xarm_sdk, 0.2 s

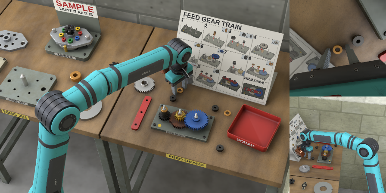R 718 -354 13, 0 0 -100, -87 49 0, 44. Camera -524 -809 1565, 57 29 -77, 36 -93 -8
arm.set_servo_cartesian([718.5, -353.8, 13.0, 179.9, 0.0, -119.5])
arm.set_gripper_position(338)

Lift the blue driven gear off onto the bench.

arm.set_servo_cartesian([718.6, -354.2, 22.4, 179.8, 0.0, -122.7])
